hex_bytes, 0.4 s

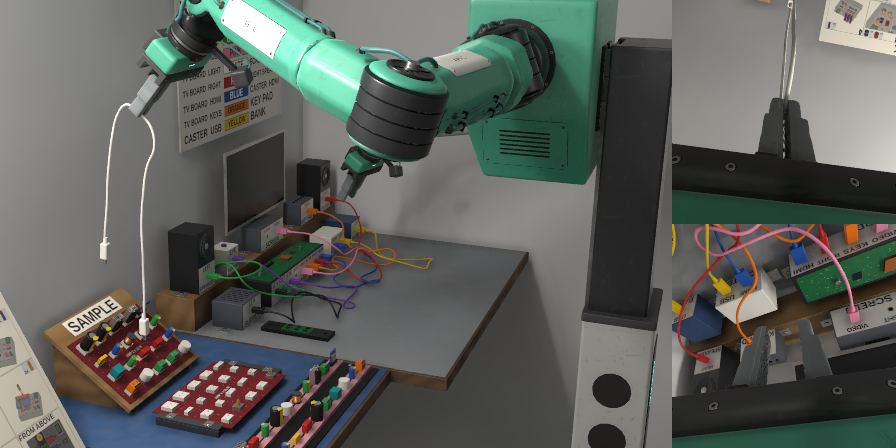R 34 608 2282, -40 87 29, -58 0 -81, 27. L -285 250 1423, -60 76 23, -36 0 -93, 3. Base. Camera 803, 0 29 96, 100 -1 0

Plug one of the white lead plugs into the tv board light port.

800800800800800800C1881B7887F481E80581FFFF800800800
